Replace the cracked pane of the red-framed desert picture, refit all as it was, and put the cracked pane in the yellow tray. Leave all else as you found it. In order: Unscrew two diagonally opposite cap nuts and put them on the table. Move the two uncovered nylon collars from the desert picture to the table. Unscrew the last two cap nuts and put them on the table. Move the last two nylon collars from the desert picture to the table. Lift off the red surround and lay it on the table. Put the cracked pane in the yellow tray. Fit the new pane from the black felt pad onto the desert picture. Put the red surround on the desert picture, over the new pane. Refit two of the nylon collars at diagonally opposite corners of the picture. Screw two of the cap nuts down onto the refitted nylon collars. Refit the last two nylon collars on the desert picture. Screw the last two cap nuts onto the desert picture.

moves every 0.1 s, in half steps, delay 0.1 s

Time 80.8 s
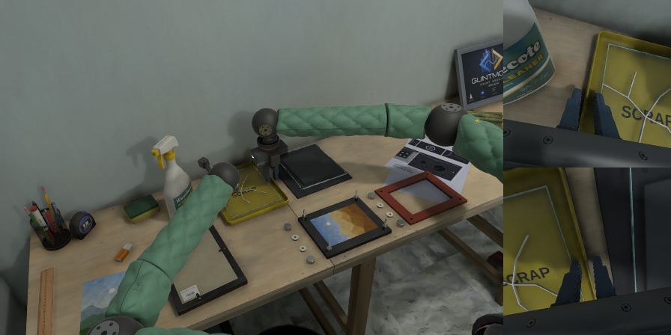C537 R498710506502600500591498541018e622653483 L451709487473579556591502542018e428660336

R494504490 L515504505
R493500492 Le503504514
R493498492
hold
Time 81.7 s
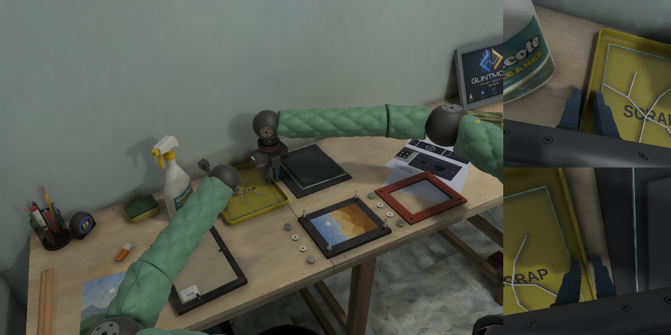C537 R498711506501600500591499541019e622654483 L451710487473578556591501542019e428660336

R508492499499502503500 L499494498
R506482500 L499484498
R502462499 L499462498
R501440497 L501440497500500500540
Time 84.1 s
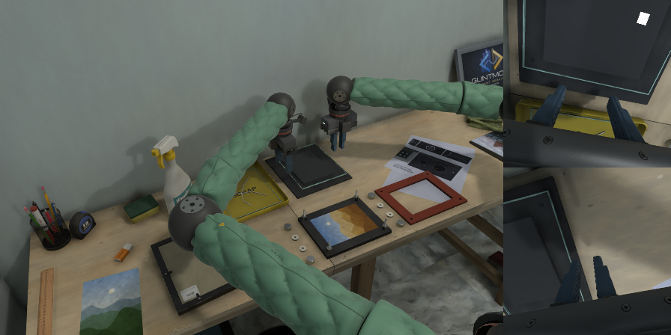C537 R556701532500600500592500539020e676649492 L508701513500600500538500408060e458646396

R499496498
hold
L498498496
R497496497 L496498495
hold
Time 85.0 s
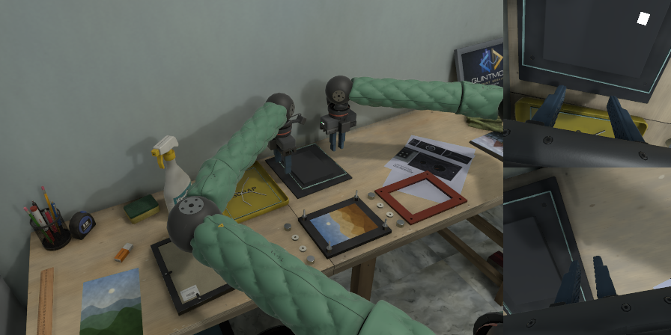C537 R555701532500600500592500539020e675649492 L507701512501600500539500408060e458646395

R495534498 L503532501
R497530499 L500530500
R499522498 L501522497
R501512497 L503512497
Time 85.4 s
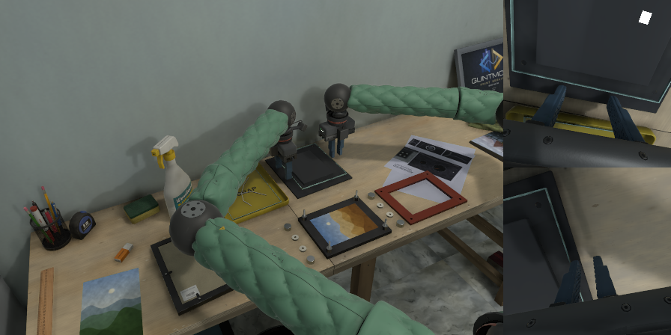C537 R554708532500600499592500539020e674653492 L508708513500600500539500408060e458649396

R496504495 L506502500e512506514
R493498492 L510500503
R488496492 L512496504
R486496493e472504501 L514498503
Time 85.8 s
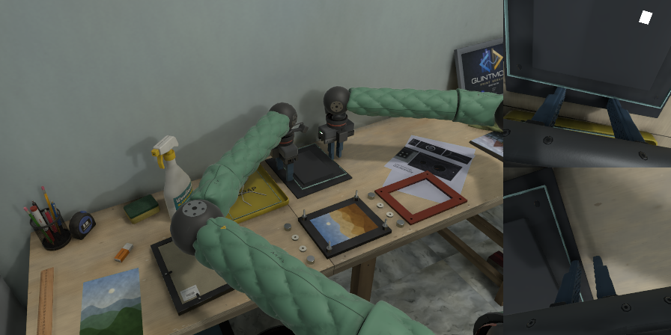C537 R553709531500600500592500538018e674654492 L509709513499600500539500408060e459649396

Re478500500 L514498503
R488496492501500502500 Le514510518
Re478514500
hold
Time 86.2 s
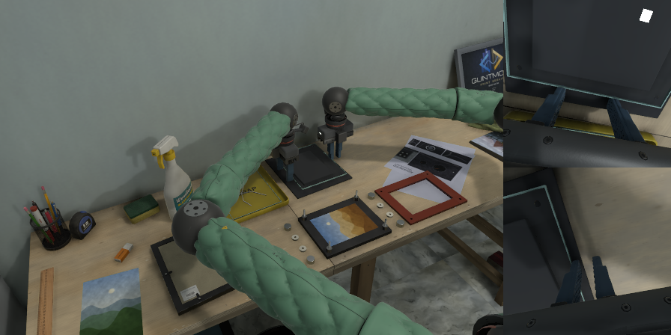C537 R553709531502600500593498538017e673652492 L509709513498600500539500408060e459649397

hold
hold
R490486491 L514486503
R490472491500498504500 L514474503
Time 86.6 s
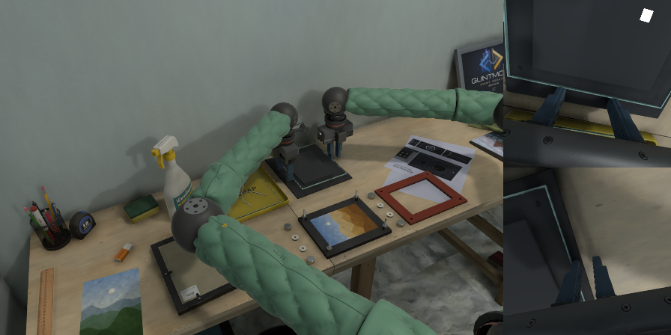C537 R553709531502600500593498538018e673653492 L509709513498600499539500408060e459648397

R490448491 L514450503
R489432489 L515432500
R492436480500504504500 L514436498500504496500
R495454467499508503500e494486500 L515454494500510496500e512504514
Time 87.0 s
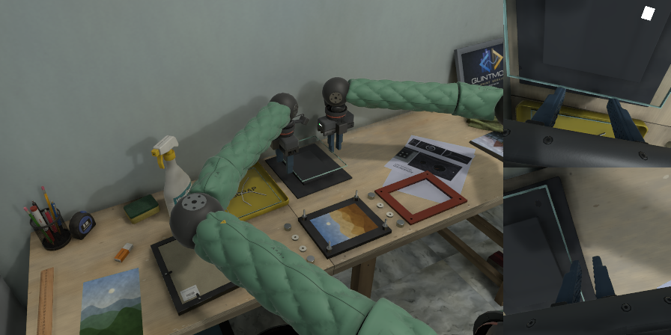C537 R553698531501600501593498537018e674648492 L509698513498600500537500407060e459644396

R498470449497516503500e504492498 L516470487500518496500e503502503
R503474429500526504500 L518474480503526497500e500494500
R509478401500538504500 L522476469503538497500
R514482377500548504500e525506498 L529482460500548496500
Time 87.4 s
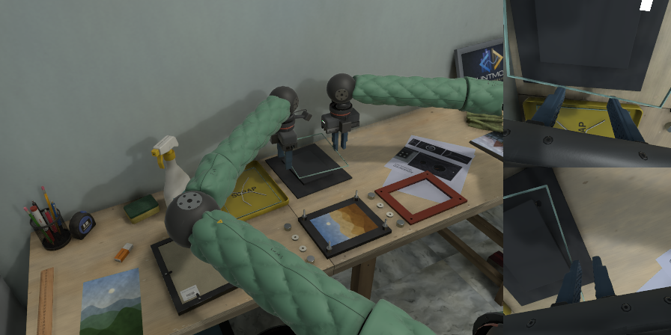C537 R556694521502600501597498524017e677646492 L509694510498600500524501403060e458642395

R511488359498556505500e525506498 L535488453500556496500
R507492354498558505500e513510499 L538494450498558496500
R501494350499560503500e504508500 L543496448498562496500
R498500352499562503500e490512502 L551504445498562494500
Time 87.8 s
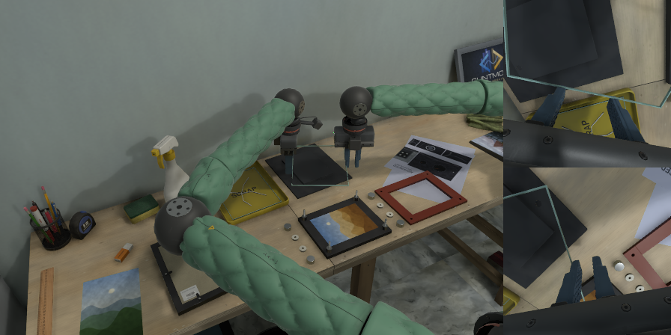C537 R561693489502600501598498478017e685645491 L514693499498600501478500402060e452641388

R493502352500562504500e479506502 L556504442498562494500
R488502360500560504500 L559502439498560496500
R485508363500562504500 L564510435498562496500
R478502368502564504500 L567506431496562495500e497512497
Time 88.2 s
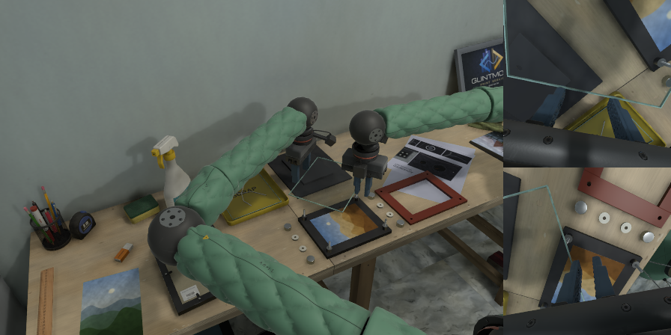C537 R561694462502600500582498443017e683645491 L521694489498600502442500419060e450643385

R477506382502560504500 L566510430496558495500
R476506395502554504500 L563510431497552497500
R480508420502544504500 L553512439497542497500
R483506442503534503500 L544508449497534497500
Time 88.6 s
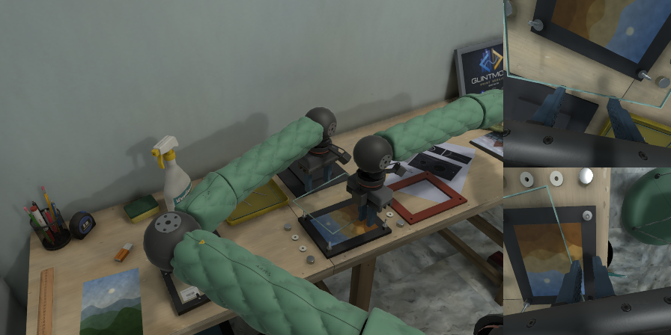C537 R558696437501600499552499415017e671645492 L532696477499600502415500448060e448644383

R485506463503524503500 L536508461495524498500
R490506480503516503500 L526508470495516498500
R494506496 L518510480
R496506506 L512508487
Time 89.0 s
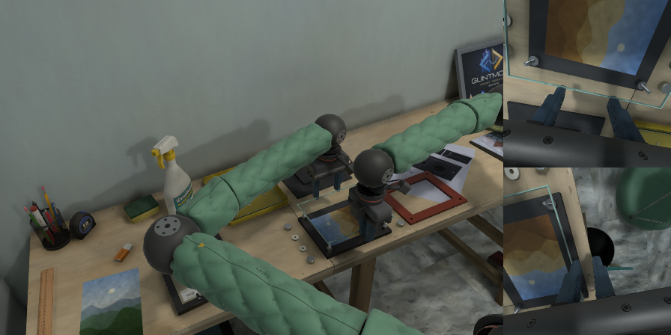C537 R556698428501600499539499408017e663646492 L537698472500600502408500462060e448646383

L508506488
R497498510
L508498488
hold
hold
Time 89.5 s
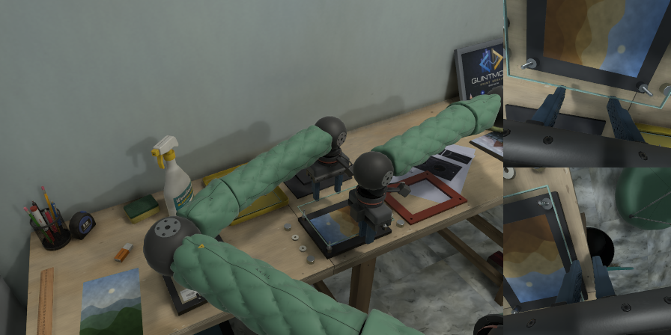C537 R556700428501600499539499408017e663647492 L537700472500600502408500462060e448647383

R496498512 L507500491
R499500513 L508502493
R499502513 L508506493
R498504512 L509508490
R497508510 L507510491e505506507
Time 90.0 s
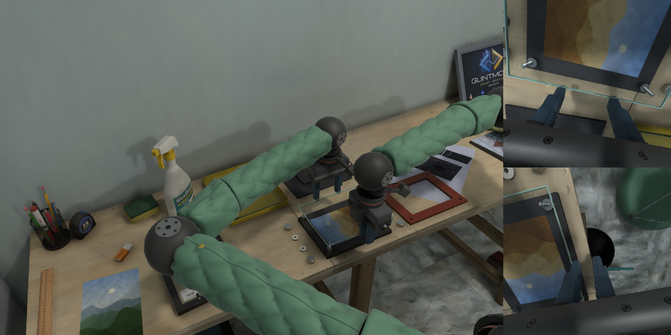C537 R556701428501600499539499408018e663648492 L537701472500600502408500462060e448648383

R497508510 L506510489
R497508510 L509508490
R497506510 L509510490
R497508510 L509510490
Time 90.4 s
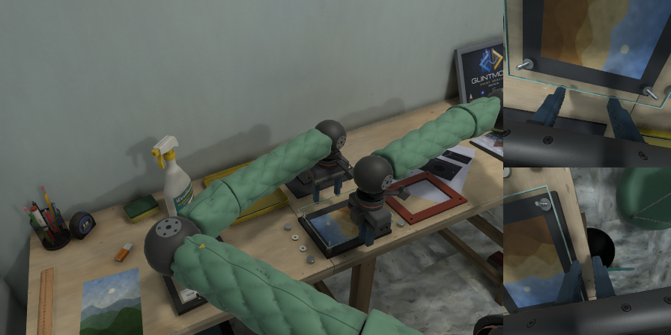C537 R556703428501600499539499408018e663649492 L537703472500600502408500462060e448647383

R497508510e503504501 L506510489
R497508510 L506510489
R497508510 L506510489
R497510510 L509510490
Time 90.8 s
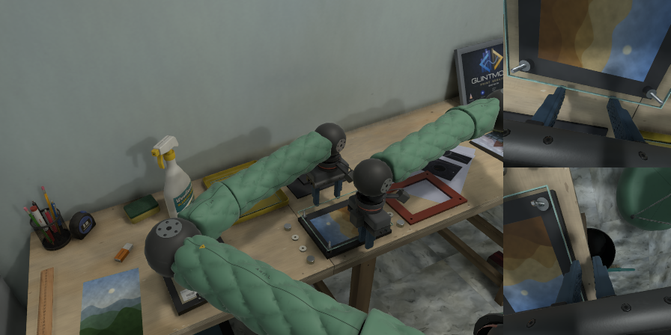C537 R556705428501600499539499408018e663650492 L537705472500600502408500462060e448648383

L509506490
R497498510
L506500489
hold
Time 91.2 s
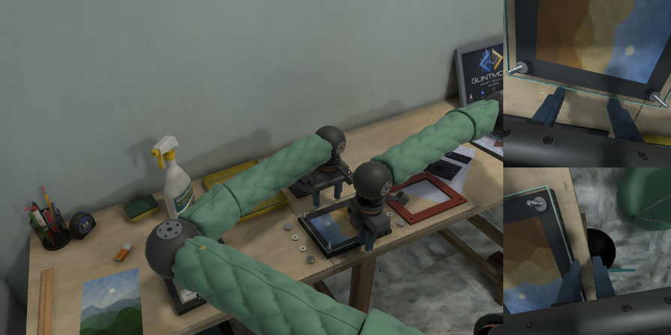C537 R556707428501600499539499408018e663651492 L537707472500600502408501462060e448649383

hold
R499496507 L506498493
R500496504503500501500 L505498496496498500500
R501496497 L503498501
R503496492 L500498506
R505488491 L499490507
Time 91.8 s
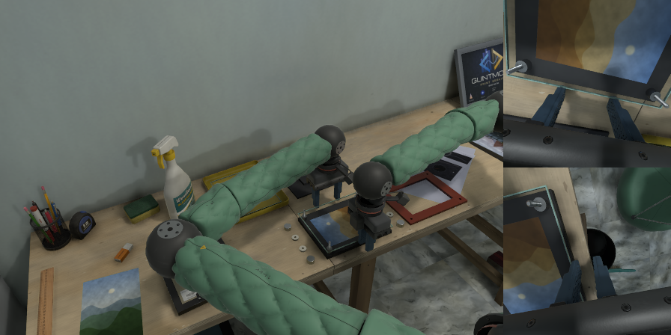C537 R556707428501600499539499408019e663651492 L537707473500600501408500461060e448650383

R505478496501500502500 L499478503
R501458497 L502456499
R502440499500500500526 L501438497500500500473
R512440504 L496436495500492500500
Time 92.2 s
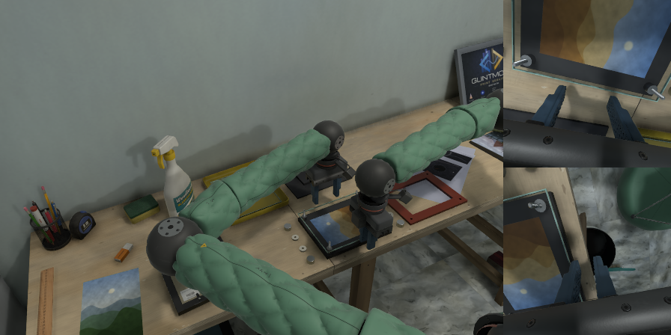C537 R556703427500600500539500408020e663649492 L537703474500600500408500461060e449648384

R524450512 L486446493500482500500
R550464527e567486500 L471456488500464500500e488484481
R576474542e601492498 L456458481500446500500e481484469
R597484553e629504493 L444462475500432500500e474486457
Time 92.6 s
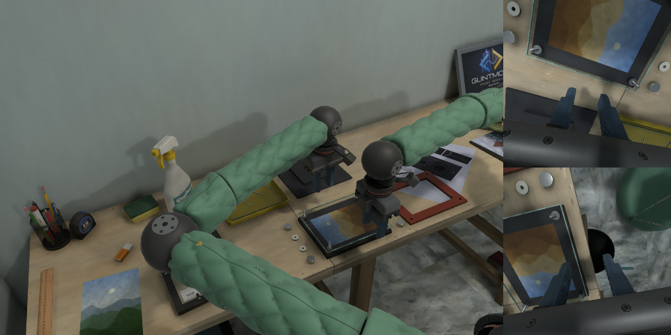C537 R562692430500600500539500408046e670643492 L533692472500600500414500448033e447643381

R609492559e645512484 L437470474500422500500e472490453
R613500564e652518474 L430476472500418500500e470492448
R613506564500502500500e648520465 L430482472500418500500e472494447
R615512563e649520456 L428488471500416500500
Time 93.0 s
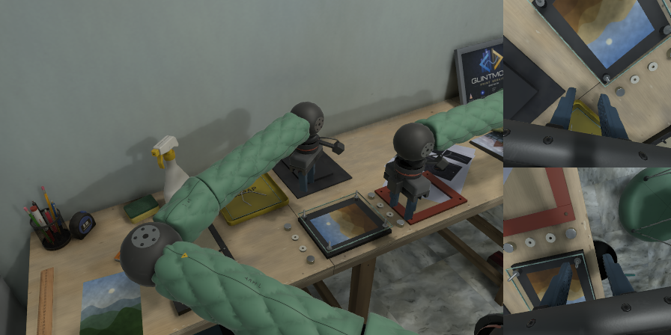C537 R583691442500600500539500408046e699643488 L520686467501600500453501412033e440639370

R612516562e639522449 L430492472498418501500
R604520559e625522446 L435498473498424501500
R593520553e606520448 L443502476500432500500
R572524539e578516457 L454510482500446500500
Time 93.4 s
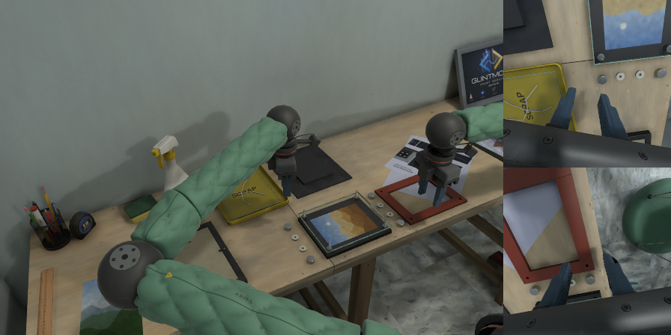C537 R609695457500600500538500408046e735648475 L504685461500600500517500401033e434638355

R547522526e547514472 L469514489500466500500
R520526511 L486522493498484501500
R505530502 L494528496
R499526498 L499524498
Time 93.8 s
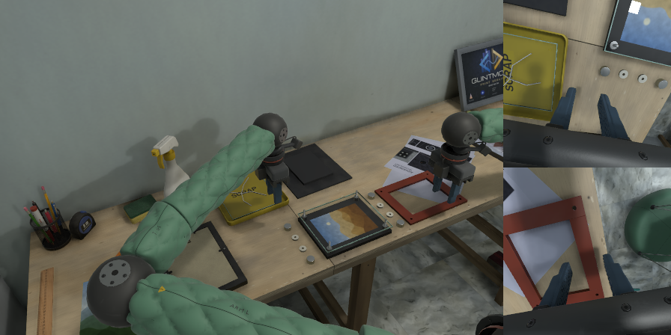C537 R617701462500600500538500408046e743650470 L498688459500600500538500408033e432640352

R499516498 L501516497
L501506497
hold
hold
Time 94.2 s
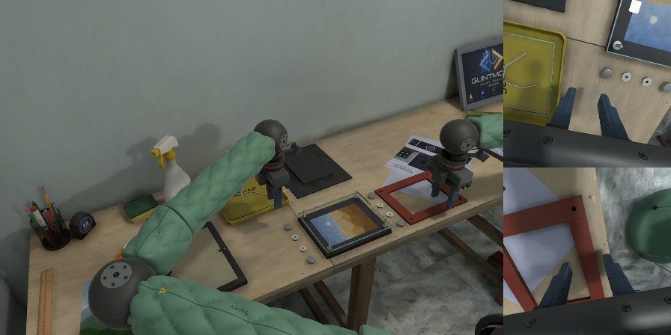C537 R617704462500600500538500408046e743651470 L498692459500600500538500408033e432641352

R501498497
hold
L501498497
hold
R501498497 L503498497
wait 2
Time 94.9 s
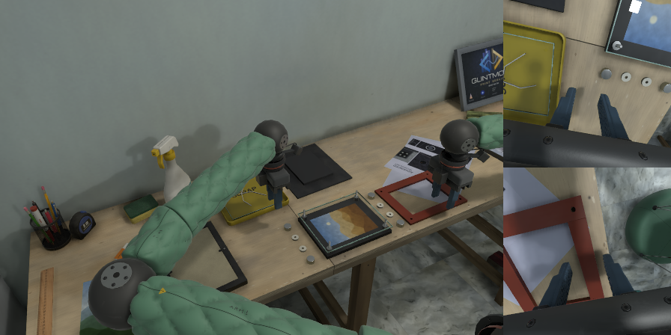C537 R618704462500600500538500408046e743652470 L499692459500600500538500408033e432641352

hold
R497508499
R496520500
R497528499
R499526498
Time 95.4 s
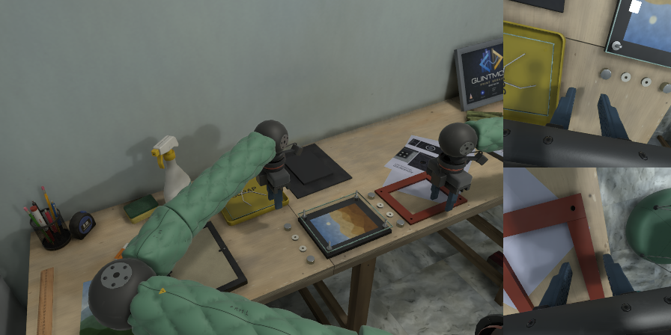C537 R617708462500600500538500408046e743653471 L499692459500600500538500408033e432641352

R499518498
R498510496
R501504497
R501500497
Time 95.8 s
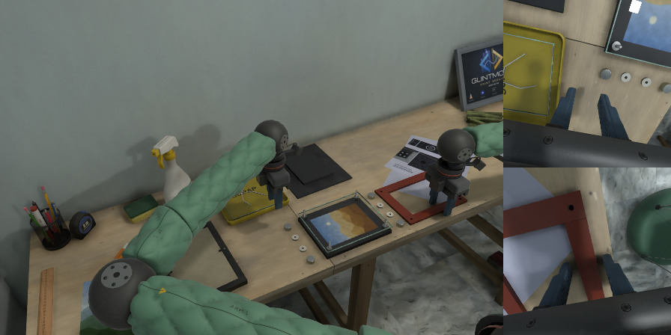C537 R617711462500600500538500408046e742655471 L499692459500600500538500408033e432641352

hold
R499496498500500500460
R499496498500500500460
R499496498502500499460
R499498498502500499473
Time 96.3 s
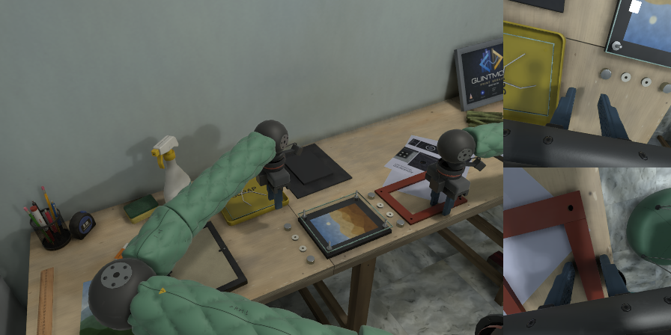C537 R617712462500600500538500408026e743655471 L499692459500600500538500408033e432641352

hold
hold
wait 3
R502492499
R502486499
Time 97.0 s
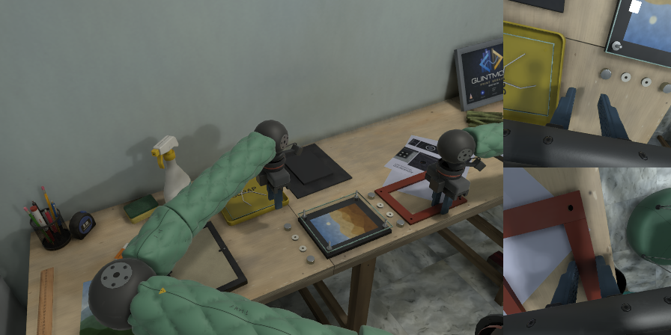C537 R617712462500600500538500408026e742655471 L499692459500600500538500408033e432641352

R499476498
R499464498
R499450498e497480503 Le504504509
R498444496e493478505
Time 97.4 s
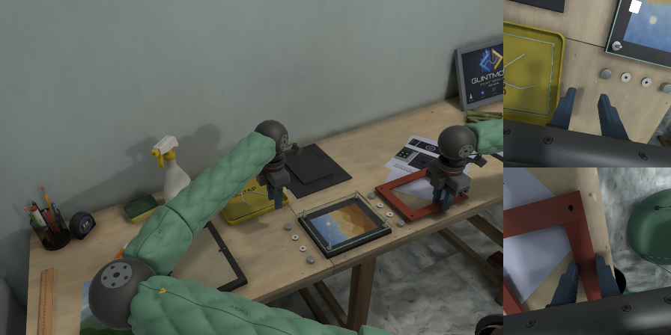C537 R617707462501600500538500408026e742653471 L499692459500600500538500408033e432641352

R491450493e485480511
R479462491 Le504504509
R461472484e456492529
R442476474e429490538 Le500514506
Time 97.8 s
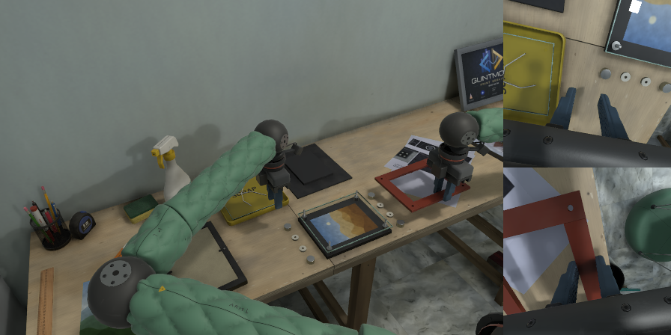C537 R615698461500600500538500408026e740649472 L499692459500600500538500408033e432640352

R418478464e404486550
R403488458e384496554
R398490457501500502500e377494548
R399496455
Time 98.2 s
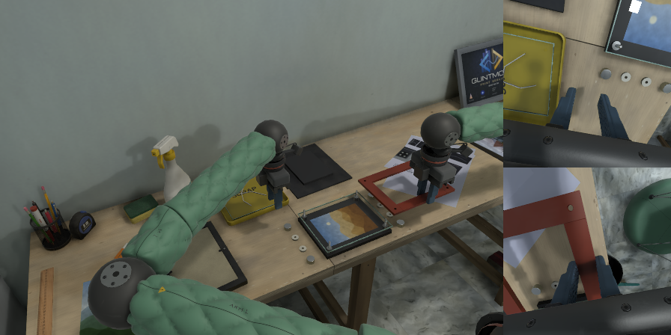C537 R597694454501600500538500408026e715646484 L499692459500600500538500408033e432642352

R397494456
R399498455
R402502456
R403504458e374504515
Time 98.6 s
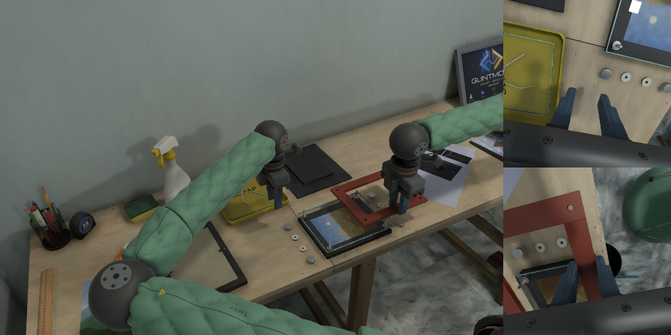C537 R578694446501600500538500408026e695645489 L499692459500600500538500408033e432642352

R416506463e398502509
R433506469
R457508479
R474502489
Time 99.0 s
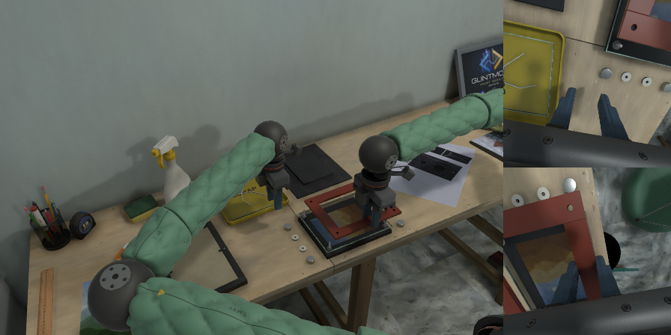C537 R558696437500600500538500408026e669645492 L498692459500600500538499408033e432642352

R491506493
R498508496
R502504499
hold
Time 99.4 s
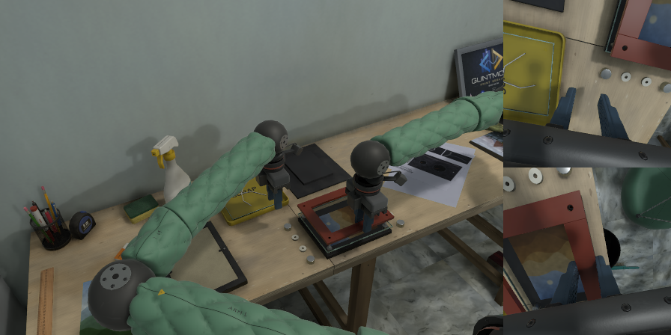C537 R555698436500600500538500408026e667646492 L499692459500600500538500408033e432642352

hold
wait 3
R504498500
hold
hold
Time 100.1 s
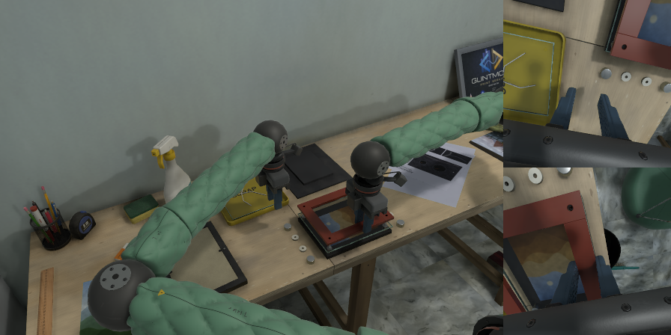C537 R555698437500600500538500408026e668647492 L499692459500600500538500408033e432642352

R502496499
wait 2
R502498499
R502500499
R502504499
R502508499
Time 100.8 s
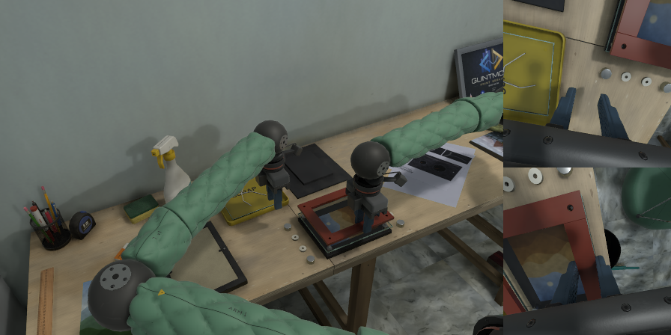C537 R555699437500600500538500408026e668647492 L499692459500600500538500408033e432642352

R504508498
R504508498
R502508499
R502508499
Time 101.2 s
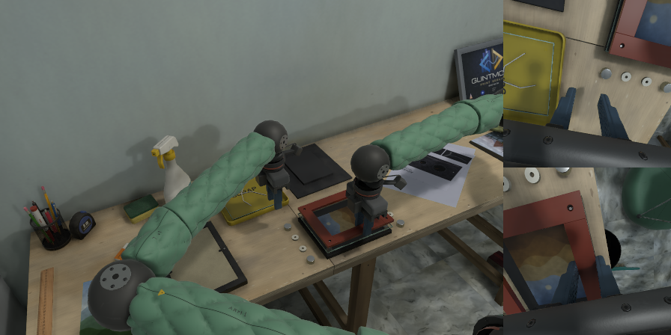C537 R556701437500600500538500408026e668648492 L499692459500600500538500408033e432642352

R502508499
R502510499
R502510499
R502508499
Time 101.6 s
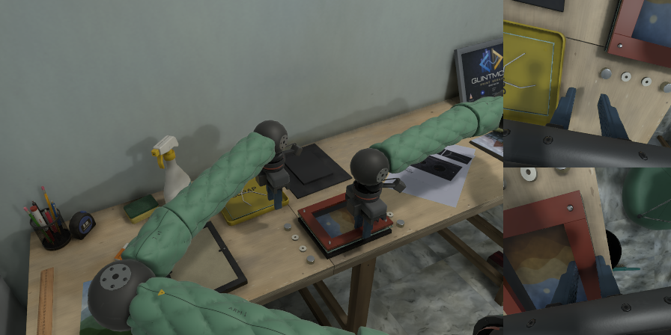C537 R555704437500600500538500408026e668650492 L499692459500600500538500408033e432642352

R504506498
hold
hold
R502498499
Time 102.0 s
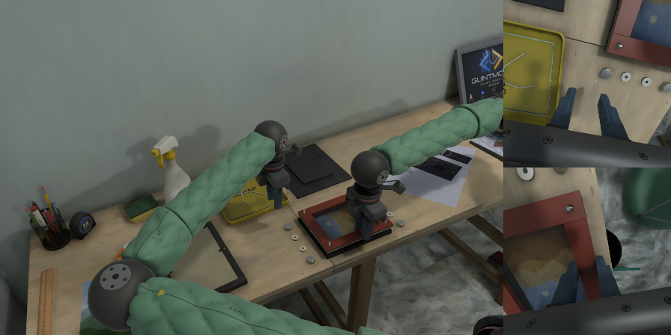C537 R556705437500600500538500408026e668651492 L499692459500600500538500408033e432642352

R502498499499500498513
hold
L502496499503500501500
R502492499 L502490499
R501484497 L502482499
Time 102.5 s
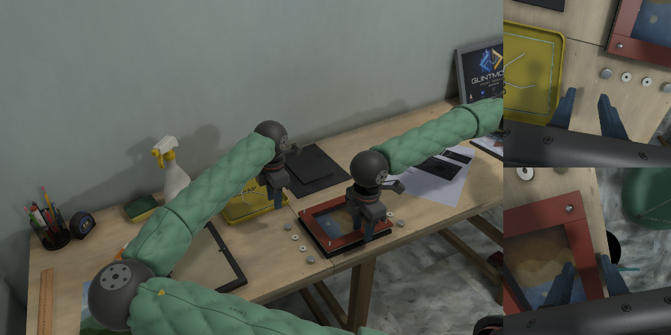C537 R555705437500600500538499408039e668651492 L499692459500600500538500408033e432642352

R502468499501496502500 L502468499500496500500
R502452499501490502494 L502454499500490500500e504484509
R509446505500484500500 L507448495500486500500e503480507
R517448510500476500500 L511454489500480500500e506478508
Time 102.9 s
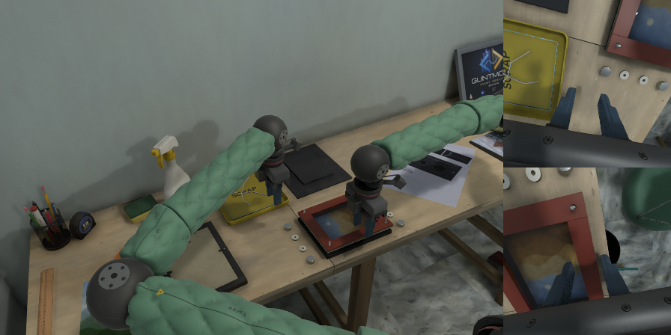C537 R555699437500600500541500409039e668648492 L498687459500600501541501409033e432640351

R535464527500474500500 L518478480500478500500e503492503
R551472544500472500500 L525496470500476500500
R566484561500472500500 L533516458500476500500
R574496565500472500500e600508491 L537530452500476500500
